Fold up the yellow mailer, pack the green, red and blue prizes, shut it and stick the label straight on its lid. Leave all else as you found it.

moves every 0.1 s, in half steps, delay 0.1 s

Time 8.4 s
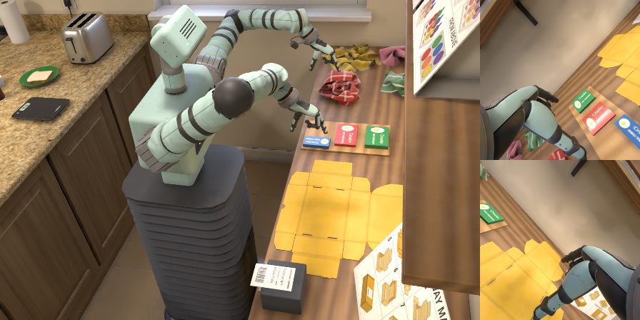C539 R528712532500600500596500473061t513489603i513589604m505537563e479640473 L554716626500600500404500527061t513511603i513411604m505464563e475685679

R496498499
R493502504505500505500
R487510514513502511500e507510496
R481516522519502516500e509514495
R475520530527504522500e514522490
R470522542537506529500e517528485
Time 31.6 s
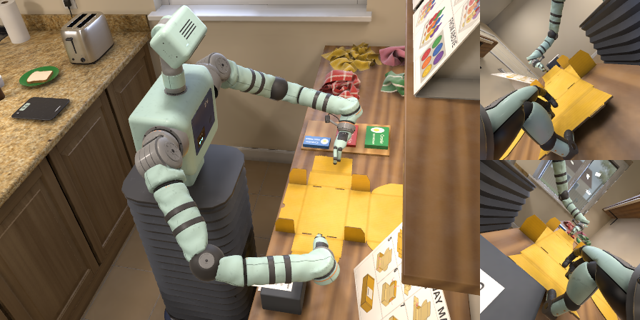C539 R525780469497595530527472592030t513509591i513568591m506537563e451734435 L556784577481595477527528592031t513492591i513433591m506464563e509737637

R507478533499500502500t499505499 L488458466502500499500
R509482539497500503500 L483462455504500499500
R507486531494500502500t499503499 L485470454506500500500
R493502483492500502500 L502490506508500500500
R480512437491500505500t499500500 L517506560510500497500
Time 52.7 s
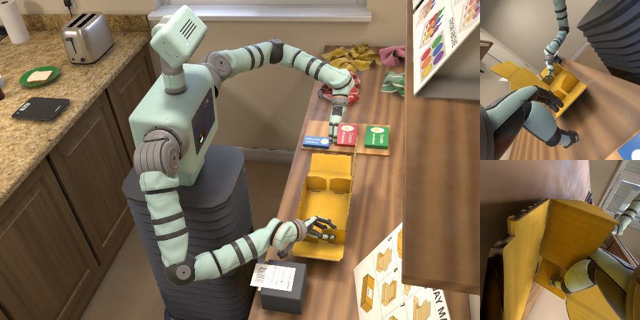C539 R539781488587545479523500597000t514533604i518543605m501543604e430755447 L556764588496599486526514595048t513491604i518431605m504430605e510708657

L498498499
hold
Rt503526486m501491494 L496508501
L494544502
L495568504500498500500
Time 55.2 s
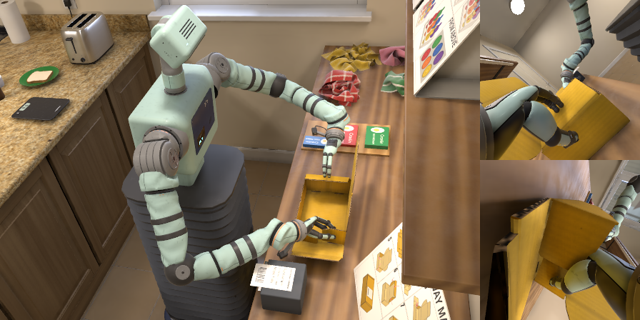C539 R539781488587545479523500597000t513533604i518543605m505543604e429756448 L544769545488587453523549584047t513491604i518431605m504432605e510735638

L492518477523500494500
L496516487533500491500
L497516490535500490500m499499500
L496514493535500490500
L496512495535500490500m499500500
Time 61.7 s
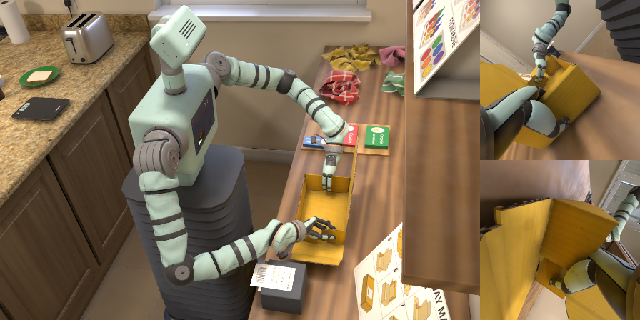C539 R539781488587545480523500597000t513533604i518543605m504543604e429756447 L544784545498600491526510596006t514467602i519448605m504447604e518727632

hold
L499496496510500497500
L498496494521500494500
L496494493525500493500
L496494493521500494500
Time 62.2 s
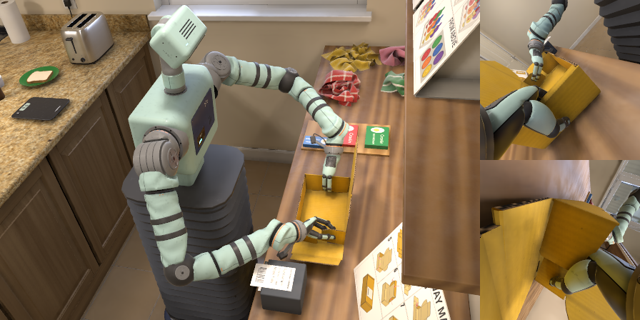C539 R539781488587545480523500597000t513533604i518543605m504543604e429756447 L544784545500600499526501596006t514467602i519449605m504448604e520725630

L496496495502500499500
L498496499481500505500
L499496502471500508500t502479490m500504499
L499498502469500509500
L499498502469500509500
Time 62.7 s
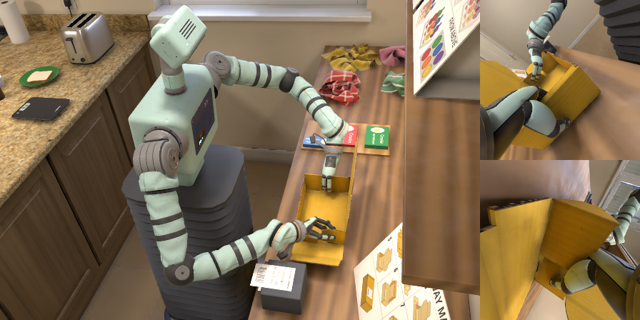C539 R539781488587545480523500597000t513533604i518543605m504543604e429756447 L544784545499600496526505596005t514467602i519450604m504449604e519726631

L501498502473500507500
L500496500490500503500
L497496497510500497500
L497496497517500495500e520472490
L497496497517500495500
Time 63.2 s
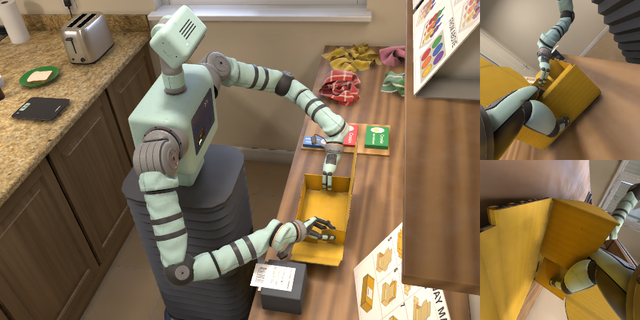C539 R539781488587545480523500597000t513533604i518543605m504543604e429756447 L544784545496599484526517595004t514466602i519449604m504448605e516730633

L499496498t503482491m500505497
Rt503527485i498482490m500494497
hold
hold
L497496497512500497500
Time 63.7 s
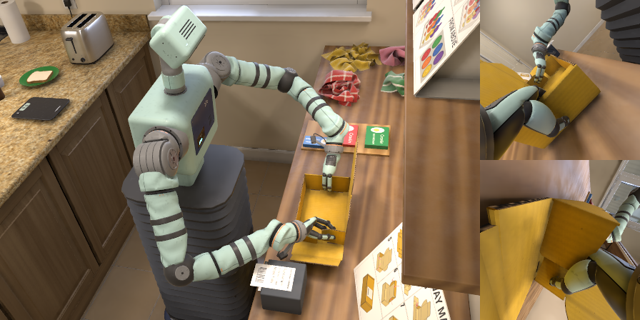C539 R539781488587545480523500597000t513534604i518544605m504543604e429756447 L544784545498600491526509596004t514465601i519449604m503449604e519726632

L496496495521500494500
L496494493523500494500t502480491i498517493m501508498
L496494493521500494500
L497496497502500499500
L498498501483500505500t503478489m500505498
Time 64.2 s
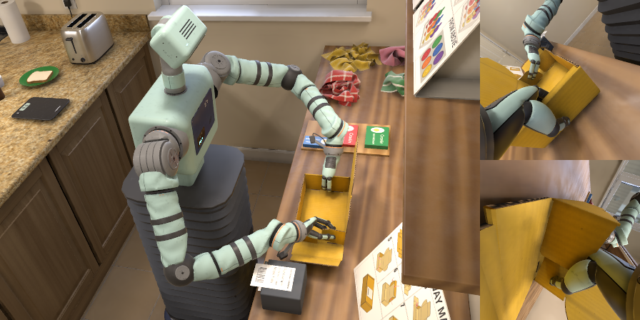C539 R539781488587545480523500597000t513534604i518544605m504543604e429756447 L544783545502600507526493596004t514467603i521451604m504450604e523721627

L499498504473500507500
L499498504471500508500t503476488
L499498504469500509500
L499498502473500507500
L498498501492500502500
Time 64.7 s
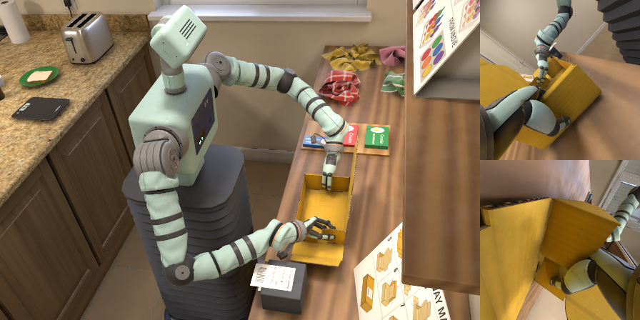C539 R539781488587545480523500597000t513534604i518544605m504543604e429756447 L544783545496599484526517595003t515466602i521451605m504450605e517728633

Rt502526486 L498496499510500497500t502479489i495517492m500506497
L498496499515502496500
L499496498515502496500
L500496500512500497500t504479489i503515494
hold
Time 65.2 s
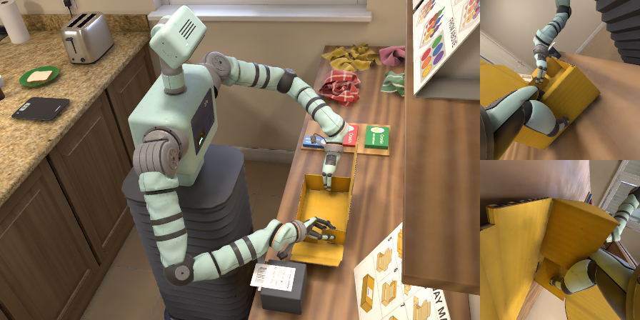C539 R539781487587545480523500597000t513534604i518544605m504543604e429756447 L544783545497599490527511596003t513466602i513450604m504449605e518727632

hold
hold
L498502501498498478500t503485493i502513495m500505497
L496506501493498454500t503489495i502510496m500504498
L494506502491498446500t502491497i501509497m500503499
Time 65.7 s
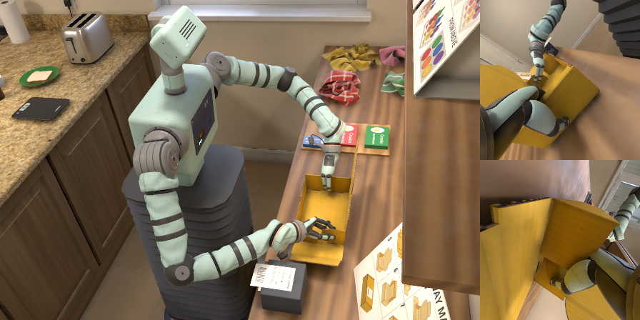C539 R539781487587545480523500597000t513534604i518544605m504543604e429756447 L544784545510599491526506596004t514466602i516450605m504449605e518726633

L494506502492498448500t501493498i500507498
L496506501492498448500t500494498i500506498m500502499
L498508501492498448500
L498510501490498451500t500494498i500505498
L498514501491498459500t500495498m500501499
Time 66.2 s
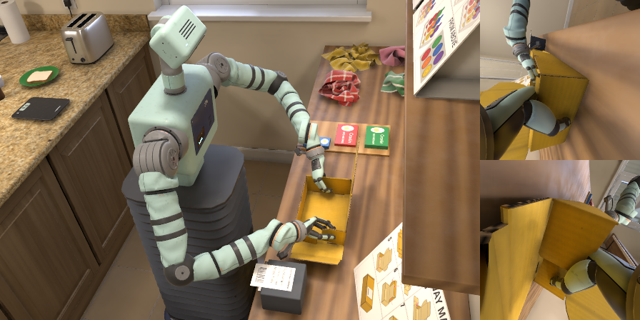C539 R539781487587545479523500597000t513534604i518544605m504544605e429756447 L545785544555582484527501596006t515468603i517450605m504449605e509734641

L499518502495500474500m500502499
L500518506498502486500t498493498
L502510506497502490500t498493498
L502506506
L502512506
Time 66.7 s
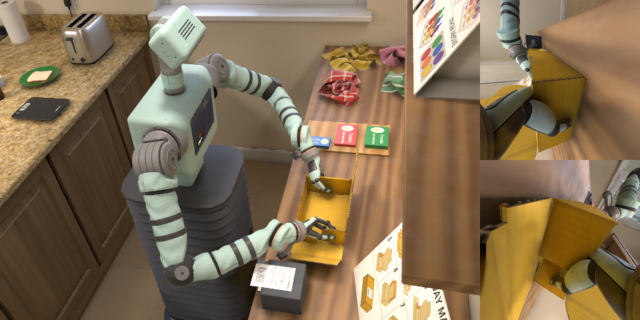C539 R539781487587545479523500597000t513534603i518544605m504544605e429756448 L545785544564575484525499597006t516470604i517451604m504450604e503740642

L502518506i500504499
L502520506
L502518506
L502508506i500503499
L502500506
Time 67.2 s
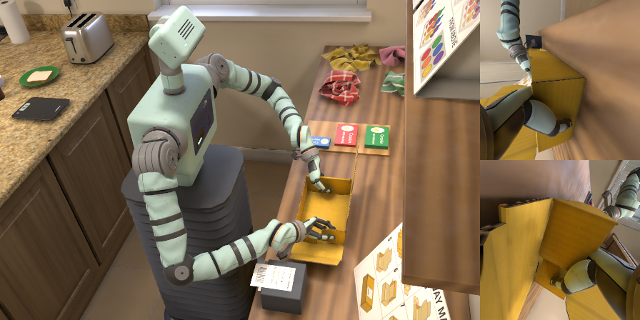C539 R539781487587545479523500597000t513534603i518544605m504544605e429756448 L545785544564575484525500597006t515470604i517452604m504450604e503740642

L502498506
Li500504499
hold
hold
R502502506499512498500t501520491i499485493m500494497
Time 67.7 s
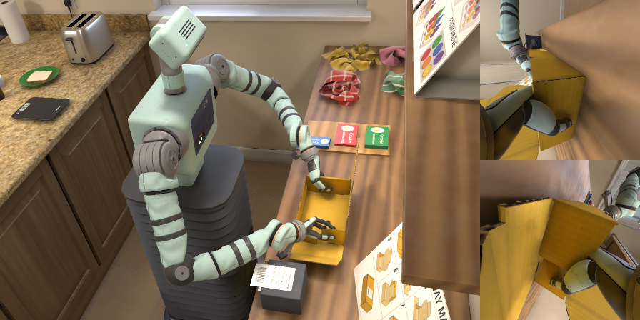C539 R539781487587545479523500597000t513534603i518544605m504544605e429756448 L545784544566573483525499597006t515469604i518451605m504450604e503741642

R503502510501526502500t500507498i500495498m500498499
R503500510501530504500t500499500i500501500m500501500 Lm500502500
R503494510502530506500t501499500
R498470507505516511500t501499499i500502500m500502500
R493442504509500518500t501499500i500503500m500502500e526494495
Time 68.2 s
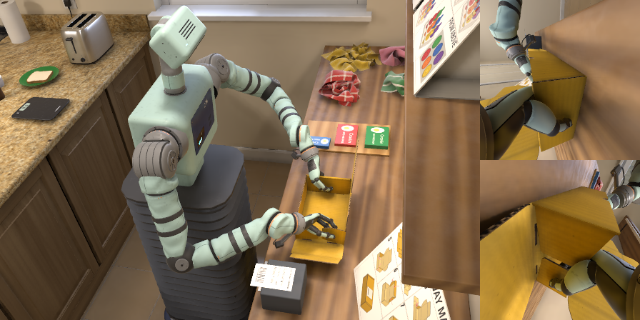C539 R539780489578551463543500590001t513531604i517545605m504545605e426766466 L545784545566573483525500597006t515470604i518451605m504451604e502741643

R480434501512484528500t500495500i500507500m500507500e537476454 Lt499493498i499505499
R466438497515476537500t500488500i500512500m500512500
R462448482518476543500t500484500i500516500m500512500 Lt499492498
R465456464521480546500t500482500i500518500m500514500
R469468442524486547500m500513500
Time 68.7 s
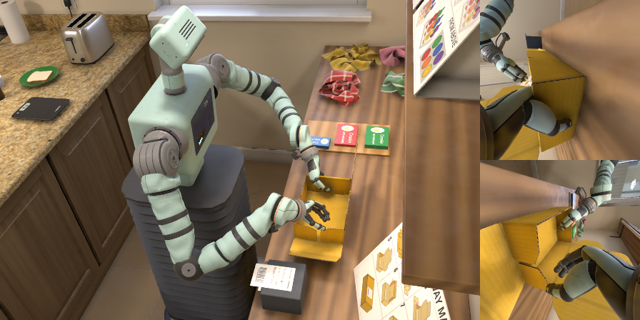C539 R531766487562577482528499596027t513519604i517560605m503558605e435758453 L545784544566573482526500597006t515470604i517452605m504451604e502741643

R475476424524492549500
R475480418524496549500e518430437
R474482414524496549500e517434450
R473488412524496547500e517436458
R475494409520498542500e516444469
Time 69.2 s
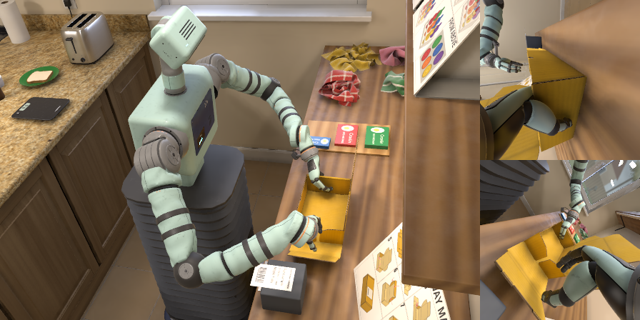C539 R523761466522597505524490596048t513509604i517569605m503569605e440739433 L545784544566573482526500597006t515470604i517452605m504451604e502741643

R474508407514498527500
R474522414506500513500
R484516448
R494502485
hold
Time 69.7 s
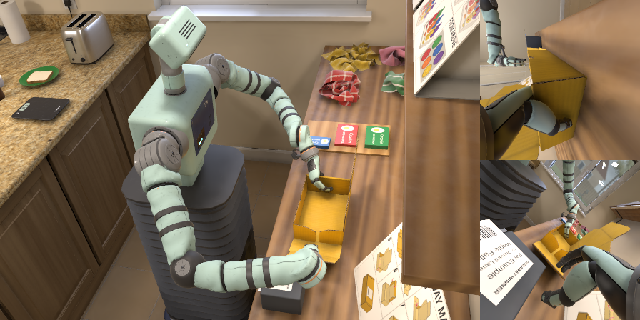C539 R517765447505599514526486596048t513509604i517569605m503569605e441731428 L545784544566573482526500597006t515470604i517452605m504451604e502741643

hold
R505534505500504500500
R512566505501506502500
R508554506
R502526508498502501500
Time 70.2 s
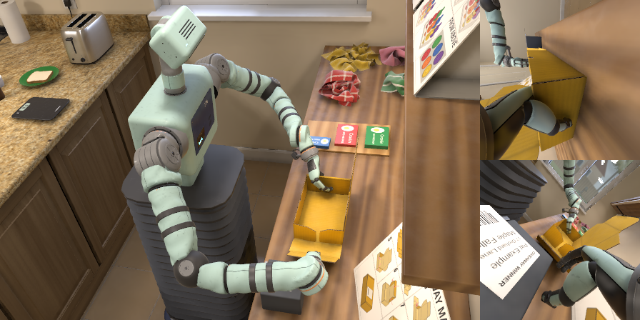C539 R519774447504599514528486595048t513509604i517569605m503569605e442734430 L545784544566573482526500597006t515470604i517452605m504451604e502741643

R502506514
R506494521501502498500
R507490527511500495500
R509490531523500494500
R509490533527500493500m500502500
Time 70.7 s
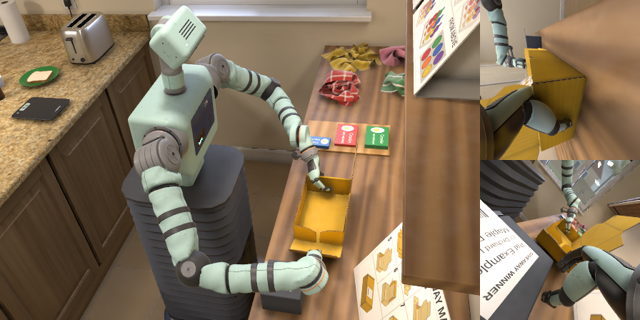C539 R520775452506598519529480594048t513509604i517569605m504569605e442737433 L545784544566573483526500597006t515470604i517452605m504451604e502741643

R510490535526500491500
R514482550528500490500m500502501
R518472566528500490500m500501501
R518472574521500494500
R517476576513500496500
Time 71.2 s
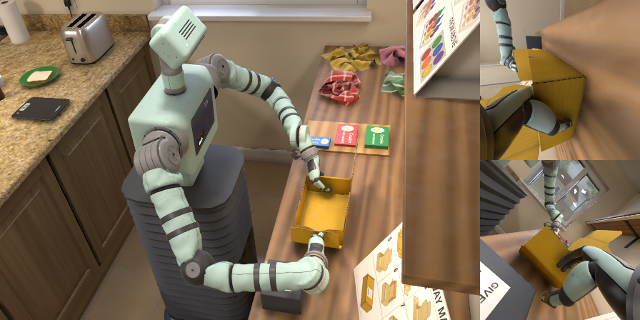C539 R524770466514589544526454585048t513509604i517569605m503570606e444743438 L545784544566573482526500597006t515470604i517452605m504451604e502741643

R514480573
R512484565
R510494557
R508502552
R505510546498500501500
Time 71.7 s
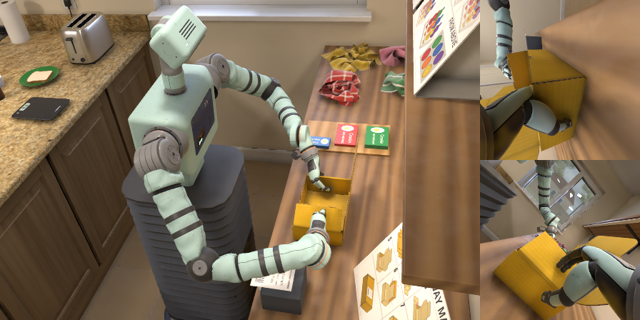C539 R528767484515587548525450583048t513509604i517569605m503570606e447747443 L545784544566573482526500597006t515470604i517452605m504451604e502741643

R503518541496500501500
R504520536494500502500m500501500
R503520532490500503500
R501518525479500506500
R500518516469500509500m500501500
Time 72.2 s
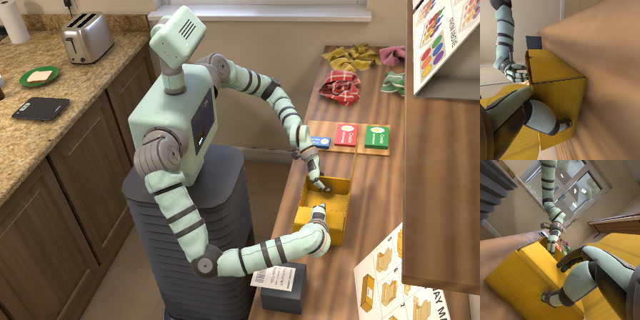C539 R529772494513590542526456586048t513509604i517569605m503570605e448750447 L545784544566573482526500597006t515470604i517452605m504451604e502741643

R499516513466500512500
R501514510466500512500e527484499
R502514508466500512500t500503501
R502512508468500511500
R500506506481500505500m500499500
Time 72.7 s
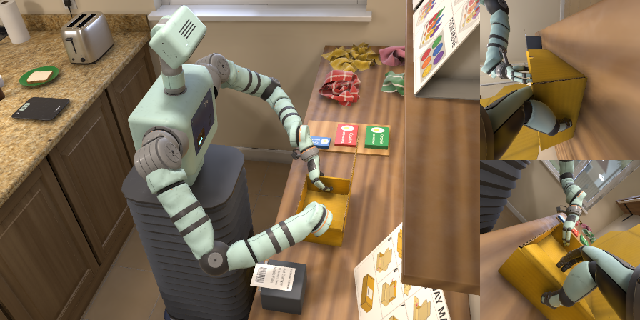C539 R529778495502600508529492595051t513507605i517570605m503571605e456744446 L545784544566573482526500597006t515470604i517452605m504451604e502741643

Ri500499500
Rt500507500i500496500
Rt501508499i500495500m500498500
Ri500496500
R500502500496500501500t501509499i500496500m500498500
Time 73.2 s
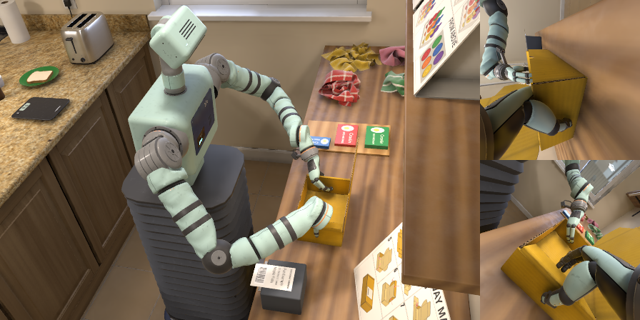C539 R529778495502600505529494595048t513508605i517568605m503570605e457744446 L545784544566573482526500597006t515470604i517452605m504451604e502741643

R499506498492500502500t501511500i500495500m500497500
R499510496488500503500t500511499i500494499m500496499
R497512497487500504500t500512499i500493499m500496499
R497512497487500504500t500512498i500492499m500496499
R499514496487500504500t501512498i500492499m500496500
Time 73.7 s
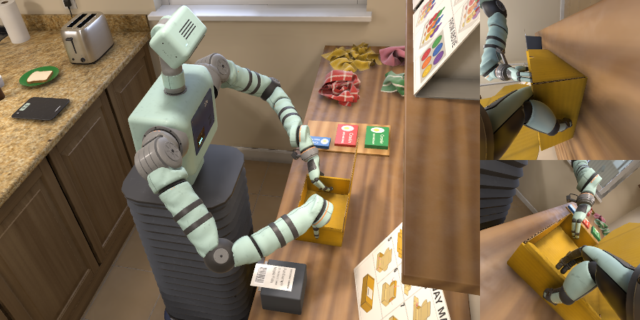C539 R529781494499600496529504595038t513514604i517563605m503565604e458743446 L545784544566573482526500597006t515470604i517452605m504451604e502741643

R499512498488500503500t501513498i500492499m500496500
R498512499490500503500t501513498i500492499m500496500
R498510499492500502500t501514498i500493499m500495500
R497508497t501515497i500492499
R497506497502500501500t501516496i500491498m500495499
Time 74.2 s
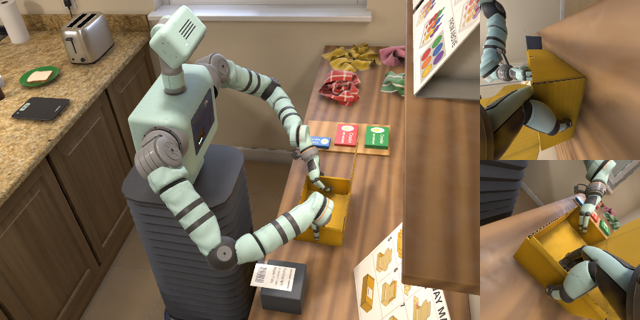C539 R529783493497599486529514595025t513520604i518556604m503559604e460742447 L545784544566573482526500597006t515470604i517452605m504451604e502741643

R496506495510500499500t501517496i499490498m500495499 Lt500492497i500505497
R496504493517500495500t501517495i499489497m500495499
R496502493523500492500t501518495i499488497m500495499
R496502493525500491500t502518494i500486496m500494498
R496502493526500491500t502518494i500484495m500493497
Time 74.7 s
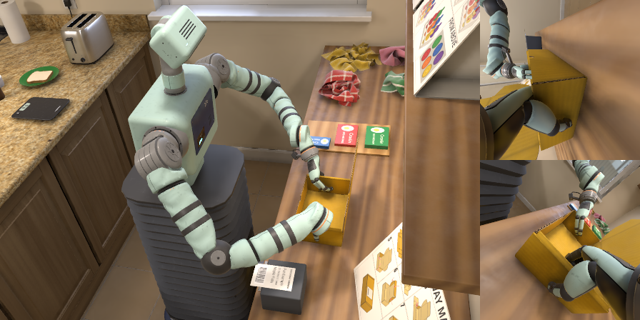C539 R528784491501600503529497596017t513526603i517556605m503556604e455745446 L545784544566573482526500597006t515470604i518452604m504451604e502741643

R496502493521500492500t502518494i500483494m500492497
Rt502518494i499482493m501491497
R498500499500500500500
Rt502518494i499480493m501491497
hold
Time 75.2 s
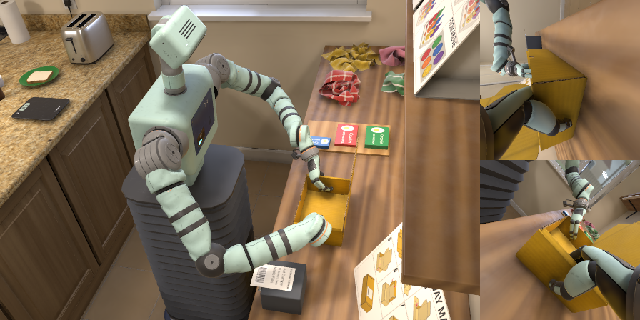C539 R528784491504599511529488595013t513529602i518555605m504555604e452746446 L545784544566573482526500597006t515470604i518452604m504451604e502741643

Rt502519493i499480492m500491496
R498500501
R499500502498500501500
R499498504487500504500
R500498506477498508500
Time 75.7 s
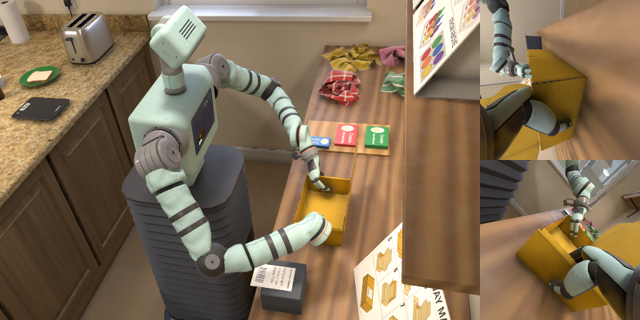C539 R528784490503600508530491595012t513529603i519553605m504554604e452746446 L545784544566573482526500597006t515470604i518452604m504451604e502741643

R500498508474498509500
R500496508479500506500
R499496504502500499500
R498496499521500494500t503521491i498484493m500495498
R497498497528500490500
